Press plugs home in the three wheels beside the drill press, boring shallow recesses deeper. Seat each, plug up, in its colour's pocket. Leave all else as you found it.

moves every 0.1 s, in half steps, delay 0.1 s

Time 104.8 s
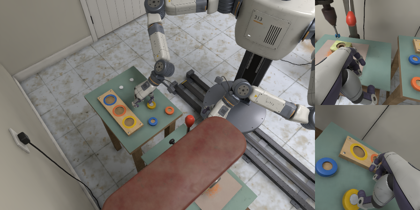C557 R478742405489599494412487453033t518513615i515578612m507544574r490541566l478539560e495674500 L544730377446582520535500594033t515486609i516420609m506456574r490460566l478460559e656708363

R457504600502516495500t500504498i501494499
R456504602502516495500i500496500
R459504603503518494500i500498500
R460504600503518494500t500501500
R456504602502516495500
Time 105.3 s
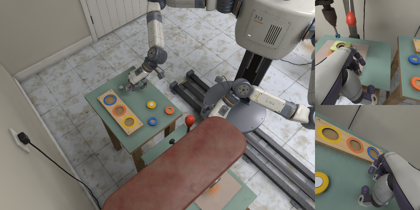C557 R469740429492600496407491465019t517523606i517569608m507544574r490541566l478539560e497672520 L545729377446582520535500594033t515486609i516420609m506456574r490460566l478460559e656708364

R459508599502516495500t500502499i500497499m500500499r500500499l500500499
R466520583503514496500t501503500i500501500m500499500r500499500l501500500
R478532558503510496500i500498499r500500499
R487528530i500501501m500500501r500500501
R494518510
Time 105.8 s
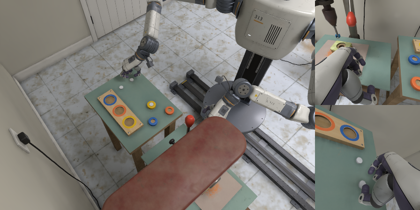C557 R460743450495600499403495477015t517525606i517567607m507544574r490540566l479539559e501670535 L545729377446582520535500594033t515486609i516420609m506456574r490460566l478460559e657708364

hold
Ri500501500
hold
hold
R500520500
R500538500e493504483
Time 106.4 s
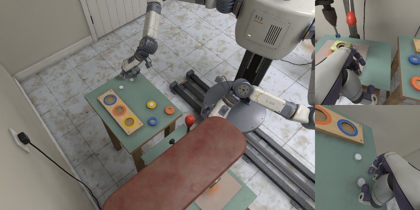C557 R459746452496600499403496478015t518526606i517568608m507544574r490540567l479539560e502671535 L545729377446582520535500594033t515486609i516420609m506456574r490460566l478460559e656708364

R500538500
R497520499
R501510502
hold
hold
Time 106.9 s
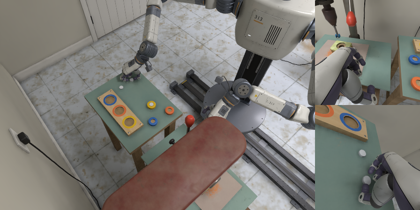C557 R459753452496600499403496478015t518526606i517568608m507544574r490540567l479539560e501671533 L545729377446582520535500594033t515486609i516420609m506456574r490460566l478460559e656708364

Rt500505500i500495500
hold
Ri501495500
Ri501496500
Rt500498499i501498499r500500499
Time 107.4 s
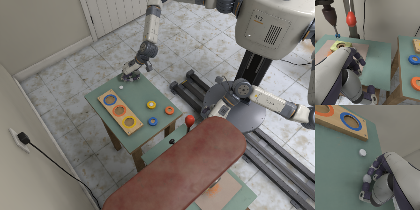C557 R459753452496600499403496478009t518530606i518564608m507544574r490540567l479539560e501671533 L545729377446582520535500594033t515486609i516420609m506456574r490460566l478460559e656708364

Rt500501498i500496497m500500498r500500498l500501498
Rt501504497i501494496m500500497r500500497l500500497
Rt501506498i501495498m500500497r500500497
R499496498t500506498i501494498m500500497r500500497l501500497
R499474498t500506498i501493498m500500497r500500497
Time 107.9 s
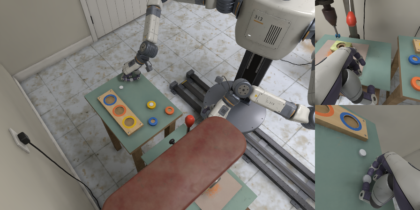C557 R459753452496600499403496478008t518530606i518562607m507544572r490540564l479539557e501671533 L545729377446582520535500594033t515486609i516420609m506456574r490460566l478460559e656708364

R501452497m500500497r500500497l501501498
R513442490498498501500m500500497r500500497l500500498
R528446475496494497500
R550468454493488495500t500506497m500500497r500501497l500500498
R567488435490484494500
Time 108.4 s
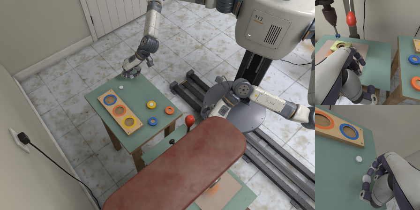C557 R462743450496600498403496476007t518531606i518562608m507544567r490540560l479539554e502670535 L545729377446582520535500594033t515486609i516420609m506456574r490460566l478460559e656708364

R578500427488482495500m500500497l500501498
R577502425488480495500m500500497r499501498e486504462
R577502425488480495500e485500456
R579500424487480493500e486506455
R580500426487482493500m500501499r500501499l500501499e487510452
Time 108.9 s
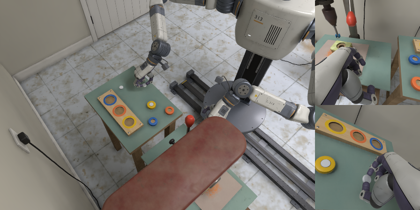C557 R478741434501599489407497463007t518531606i518562608m507544564r490541557l479540552e499670527 L545729377446582520535500594033t515486609i516420609m506456574r490460566l478460559e656708364

R578502427487482493500
R577502425488480495500
R575504429488482495500
R564514439490484494500
R546528456491488496500
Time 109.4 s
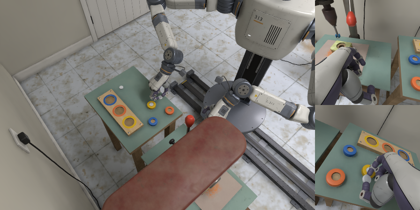C557 R501741412509597478415496447008t518531606i518562608m507545562r490542556l478541551e496674514 L545729377446582520535500594033t515486609i516420609m506456574r490460566l478460559e656708364

R523526476
R510516492
hold
hold
R500500500
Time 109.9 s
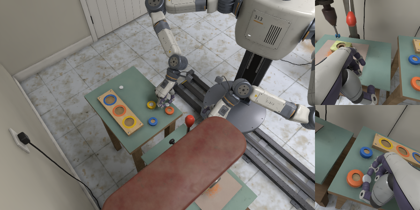C557 R507746406512596475418495443008t518531606i518562608m507545562r490542556l478541551e496678508 L545729377446582520535500594033t515486609i516420609m506456574r490460566l478460559e656708364

hold
hold
R513506479500500496500e499500473
R526512460499502494500
R520512466
R507510487
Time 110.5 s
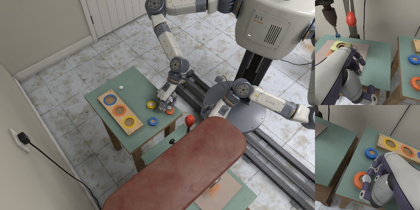C557 R511747401515596475418497443008t518531606i518562608m507545562r490542556l478541551e495678504 L545729377446582520535500594033t515486609i516420609m506456574r490460566l478460559e656708364

R497508502503500501500
R496506505509498504500
R497504502517498509500
R499502498525500516500
R501502497530500517500
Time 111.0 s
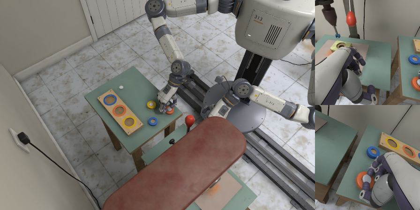C557 R510749401512597480418498443008t518531606i518562608m507545562r490542556l478541551e495679500 L545729377446582520535500594033t515486609i516420609m506456574r490460566l478460559e656708364

R499502498530500517500
R500504500525500516500e504486450
R500504500518500513500t501505498i501494498
R500502500511500508500t500502499i500498499
R500500500506500503500t500499500i500501500
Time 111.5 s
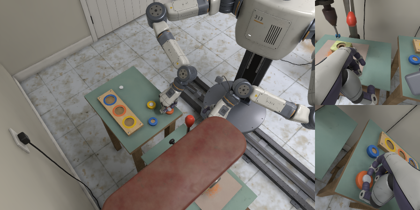C557 R510749401498600502418500443008t518531606i518562608m507545562r490542556l478541551e496676487 L545729377446582520535500594033t515486609i516420609m506456574r490460566l478460559e656708364

R498496501t500496500i500503500
R498492501500500500500t499494500i499505500
R496486497497500502500t498484502i498518501m500499505r500500503l500499501
R495484496495500503500t497482510i498521512m500499506r500499504l500498505
R492484493493500504500t497483513i498516512m500501507r500498507l500499504
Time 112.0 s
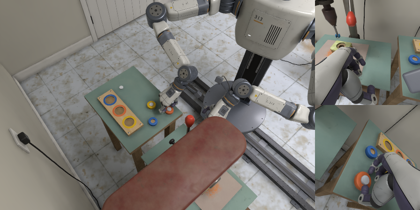C557 R509747401496600504418499443024t517520608i517574609m507544565r490542557l478541551e496675486 L545729377446582520535500594033t515486609i516420609m506456574r490460566l478460559e656708364

R489484492491500505500i499509509m500500506r500500504l501499506
R489486492491500505500t498496505m500500505r500500504
R489488492493500504500m500499504r500500502l501499504
R489490492493500504500t501500501r500500502l500500502
R486490492493500504500r500500502l500500502
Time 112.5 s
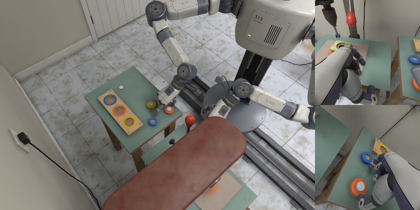C557 R507744400492600498418492443044t514507620i515588621m507544573r490541564l479539558e496675488 L545729377446582520535500594033t515486609i516420609m506456574r490460566l478460559e656708364

R486492492493500504500t501499500r500500502
R487492493493500504500r500499501
R493494495r500499501
hold
hold
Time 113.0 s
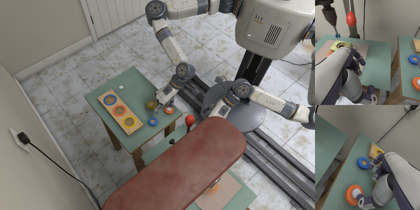C557 R504742398489599492419487443044t515506620i515588621m507544574r490540566l479539560e496675489 L545729377446582520535500594033t515486609i516420609m506456574r490460566l478460559e657708364

hold
R492502490499500503500
R488504482
R489506484
R496510493
R500512500
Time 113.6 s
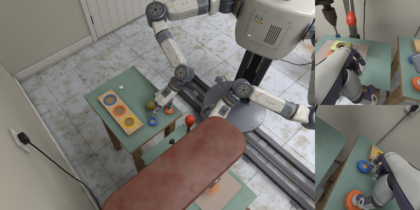C557 R502742395488599492419486443045t515506620i515588621m507544574r490540566l479539560e496675487 L545729377446582520535500594033t515486609i516420609m506456574r490460566l478460559e657708364

R499518503
R498524501t501500500
R498530501
R497528502500500500500t503499500
hold
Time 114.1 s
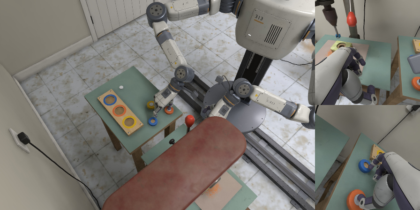C557 R502744395489599492419486443043t513507620i515588621m507544574r490540566l479539560e496676487 L545729377446582520535500594033t515486609i516420609m506456574r490460566l478460559e656708364

hold
Rt504498501
hold
R497524502t505498501
R499532503
R499538503e502508495
R497544504t506497501e503514494
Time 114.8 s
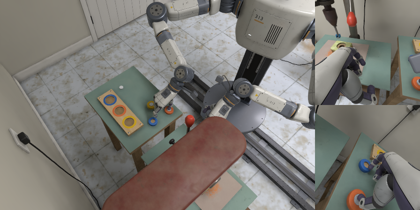C557 R502744395489599492419487443043t513508619i515588621m507544574r490540566l479539560e496677487 L545729377446582520535501594033t515486609i516420609m506456574r490460566l478460559e656708364

R497544504
hold
Rt508496501
Rt508496501
hold
R495538503t509496501
R492518507
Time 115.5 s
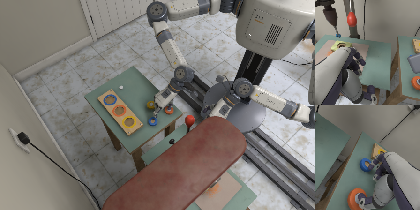C557 R502745395490599493419488443042t513509619i515588621m507544574r490540566l479539560e496676487 L545729377446582520535501594033t515486609i516420609m506456574r490460566l478460559e656708364

R490496508t505499499i500495494
R494478506t501509491i501488487
R494468506497502504500t498512488i501488488
R469474526498510501500t498511489i501490493e495484528
R436492549499518498500t500507494i501492498e493484550
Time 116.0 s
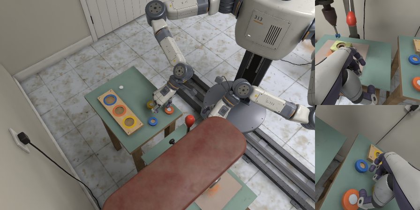C557 R501741396489599493419487443029t517516612i516576610m507544574r490540566l479539560e496675489 L545729377446582520535500594033t515486609i516420609m506456574r490460566l478460559e656708363

R415504566501522497500t500504498
R413504567501522497500
R416502567503524496500
R417502565503524496500t500501500
R417504565503524496500e502492549
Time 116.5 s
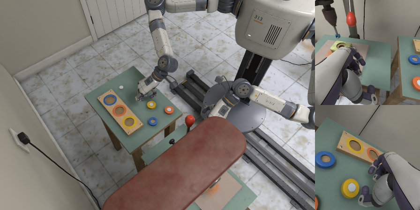C557 R480740413491599496409490461019t516522606i517569608m507544574r490540566l479539560e495672503 L545729377446582520535500594033t515486609i516420609m506456574r490460566l478460559e656708364

R415504566501522497500t501503500e503488546
R415502566500522496500t500501499i500497499r500500499l500500499e504488539
R415502566501524497500t500502500i500499500r499500500l501500500
R417502565503524496500i500497499r500500499l500500499
R419506564503522496500i500501501r500500501l501500500
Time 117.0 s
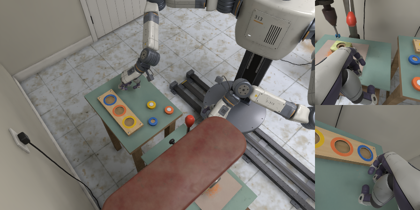C557 R458741429493600498402493480015t517525606i517567607m507544574r490540566l479539559e496670514 L545729377446582520535500594033t515486609i516420609m506456574r490460566l478460559e656708363

R434518550501518497500
R453530535501512497500
R476528518500506500500i500501500
R492518507
hold
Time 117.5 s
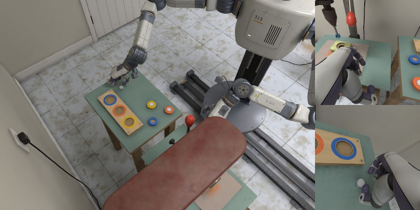C557 R446746439496600499400496492015t517526606i517568608m507544574r490540567l479539559e496672518 L545729377446582520535500594033t515486609i516420609m506456574r490460566l478460559e656708364

hold
hold
R500520500
R500538500502502499500
R500538500
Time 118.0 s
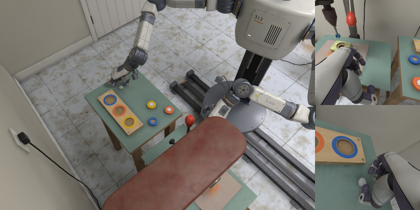C557 R446748439495600499400495492015t517526606i517568608m507544574r490540567l479539559e496673517 L545729377446582520535500594033t515486609i516420609m506456574r490460566l478460559e656708363

R500522500
R500508500
hold
hold
Rt501505500i501495500
hold
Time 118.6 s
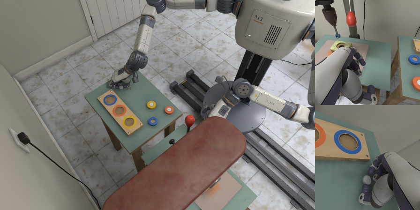C557 R446753439496600500400496493015t517526606i517568608m507544574r490540567l479539559e496674515 L545729377446582520535500594033t515486609i516420609m506456574r490460566l478460559e656708364

Ri501495500
Ri500496500
Rt500498499i500499499r500500499
Rt500501499i500497498m500500499r500500498l500500499
Rt500504498i501495497m500500497r500500497l500500497
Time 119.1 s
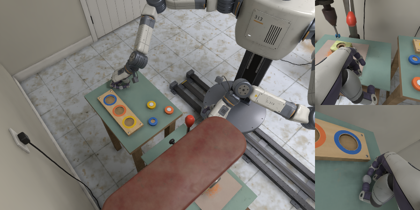C557 R446753439496600500400496493009t517529607i518563608m507544574r490540566l479539559e496674515 L545729377446582520535500594033t515486609i516420609m506456574r490460566l478460559e656708364

Rt501506498i501495498r500500497
R500496500t501507498i501493498m500500497r500500497
R500476500m500500497r500500497l501500498
R502454499i501492497m500500497r500500497l501501498e501476513
R509444491497496499500t500507497m500500497r500500497l501501498
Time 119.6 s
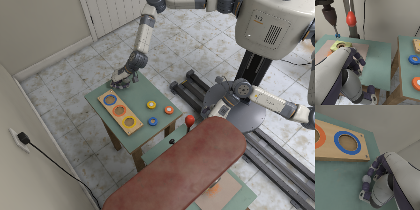C557 R446751439496600500400496492008t518530606i518562608m507544570r490540562l479539556e496674516 L545729377446582520535500594033t515486609i516420609m506456574r490460566l478460559e656708364

R521448477495492498500m500500497r500500497l500500498
R540466453492486498500
R557488434491480496500m500500497r500501497l500500498
R567500419488476495500
R571502417488474495500
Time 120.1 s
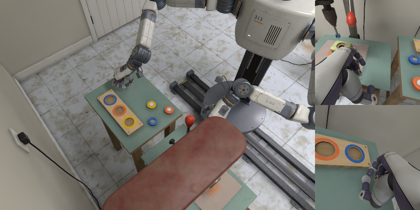C557 R453741431497600494401496484007t518530607i518562608m507544566r490540558l479540553e496671516 L545729377446582520535500594033t515486609i516420609m506456574r490460566l478460559e656708363

R568500421486476496500m500501498r499501499l500501499e496502468
R568500421486476496500
R568500421485476494500
R568502421487476493500r500502499l500501499
R567500419488474495500
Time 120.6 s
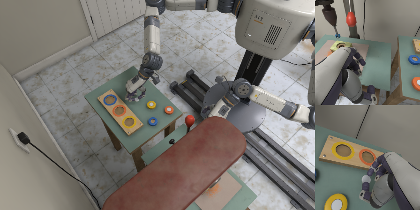C557 R471741410504599483407497463008t518530607i518562608m507545563r490541557l479541552e495672508 L545729377446582520535500594033t515486609i516420609m506456574r490460566l478460559e656708364

R566504422486476496500e500508454
R553516436489482497500
R540528453492486498500
R521526477496492497500
R505514493
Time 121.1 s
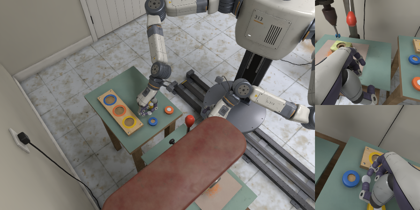C557 R486744392511596476415496447008t518530607i518562608m507545563r490543556l478542551e495676497 L545729377446582520535500594033t515486609i516420609m506456574r490460566l478460559e656708364

R500504500
hold
hold
R511506478502500495500
R521512459503498489500
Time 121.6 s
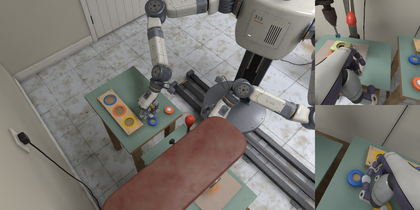C557 R487746390512596475416496446008t518530607i518562608m507545563r490543556l478542551e495677496 L545729377446582520535500594033t515486609i516420609m506456574r490460566l478460559e656708364

R515514466
R502510487503500496500
R495506503504500500500
R495504503508500502500t499506496
R498504501517500509500
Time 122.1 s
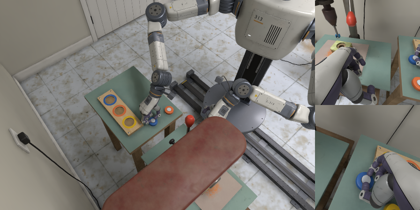C557 R489749386517596479416502445008t518530607i518562608m507545563r490543556l478542551e496678490 L545729377446582520535500594033t515486609i516420609m506456574r490460566l478460559e656708364

R499504498524500514500
R500504500530500517500e508484452
R498506501532500516500
R498506501527500515500
R500506500521500513500t499504498i501494497
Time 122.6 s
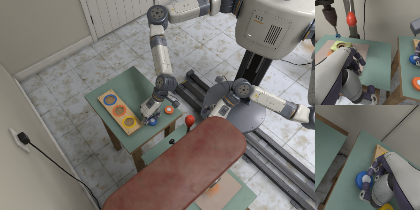C557 R489749386506600498416504446008t518531606i518562608m507545563r490543556l478542551e498675480 L545729377446582520535500594033t515486609i516420609m506456574r490460566l478460559e657708364

R498504501514500508500t500501499i501498499
R498502501t500499500i500501500
R498498501t500496501i499503500
R498494501t500494502i499505500
R497488499497500502500t498483503i498517500m500499505r500498504l500499504
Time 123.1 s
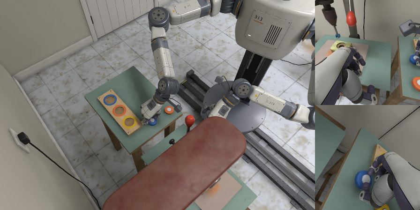C557 R489749386500600508416504446011t518529606i517564608m507545563r490543556l478542551e499674475 L545729377446582520535500594033t515486609i516420609m506456574r490460566l478460559e656708364

R495484496491500505500t497482510i498520512m500499506r500499504l500499503
R492484493490500508500t497483512m500500506r500498507l501498506
R490484494492500507500i499509510m499500506l500499503e497490504
R490486494492500507500i500503503m499500506r500500504l500500503
R490488494492500507500t498499501r500500502l500500502
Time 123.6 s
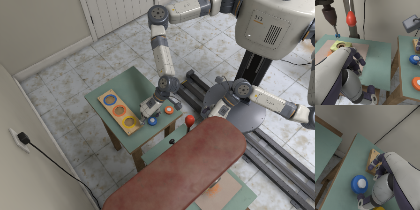C557 R487745385495600502416497446043t514507619i515586621m506544571r490541563l478540556e498673477 L545729377446582520535500594033t515486609i516420609m506456574r490460566l478460559e656708363

R489490492490500506500t500499500r500500502
R489490492490500506500t501500500
R487492493492500507500r500500502l501500501
R489492492492498507500t501500500
R493494495
